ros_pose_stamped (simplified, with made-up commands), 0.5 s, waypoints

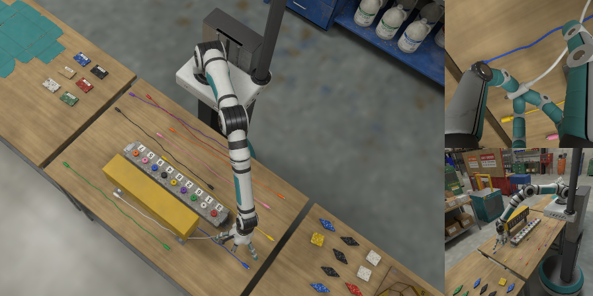R 494 519 88, 13 3 -99, -97 -20 -13, 11, tips 0 -14 132, 89 -29 145, 8 11 132, -8 11 132, -99 -32 140. Base. Camera 937 642 1965, -37 -22 -90, -61 79 6
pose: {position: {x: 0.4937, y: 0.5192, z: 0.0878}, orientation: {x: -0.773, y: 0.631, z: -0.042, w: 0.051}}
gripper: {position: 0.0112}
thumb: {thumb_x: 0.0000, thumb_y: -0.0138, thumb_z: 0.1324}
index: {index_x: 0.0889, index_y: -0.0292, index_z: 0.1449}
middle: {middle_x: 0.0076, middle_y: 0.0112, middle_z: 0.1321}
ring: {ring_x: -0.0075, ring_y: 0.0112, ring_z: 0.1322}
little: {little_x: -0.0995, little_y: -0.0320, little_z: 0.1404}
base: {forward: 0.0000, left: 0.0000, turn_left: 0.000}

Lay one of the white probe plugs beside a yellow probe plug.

pose: {position: {x: 0.4288, y: 0.5728, z: 0.0320}, orientation: {x: -0.801, y: 0.597, z: -0.029, w: 0.043}}
gripper: {position: 0.0000}
thumb: {thumb_x: 0.0000, thumb_y: -0.0094, thumb_z: 0.1292}
index: {index_x: 0.0890, index_y: -0.0293, index_z: 0.1449}
middle: {middle_x: 0.0056, middle_y: 0.0064, middle_z: 0.1283}
ring: {ring_x: -0.0054, ring_y: 0.0054, ring_z: 0.1282}
little: {little_x: -0.0998, little_y: -0.0320, little_z: 0.1404}
base: {forward: 0.0000, left: 0.0001, turn_left: 0.000}
